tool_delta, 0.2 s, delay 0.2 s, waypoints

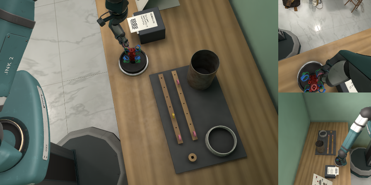R -121 830 525, 35 79 -51, -50 61 61, 0, tips 15 41 124, 23 51 125, 6 53 125. Base. Camera 945, -8 93 36, 100 8 0

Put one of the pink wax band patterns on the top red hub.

R500500501500500500505t501493500i499505502m498501501 B500500500
